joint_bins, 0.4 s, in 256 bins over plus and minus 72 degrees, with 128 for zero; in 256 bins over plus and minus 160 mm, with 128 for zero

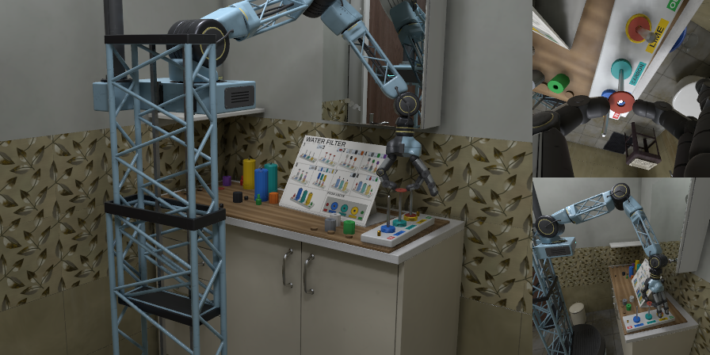R joints 11 68 -32 92 41 38 12, 606 -399 1021, -14 -3 -99, 26 -96 0, 28, tips 0 -27 158, 30 106 170, 0 25 160, -30 106 170. Torso joints 852. Base. Camera -1349 -1188 1493, 81 55 -20, 56 -83 0

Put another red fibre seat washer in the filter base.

130 135 131 124 130 124 128 20 128 128 128 128 129 127 128 128 128 128 128 128 128 128 128 128
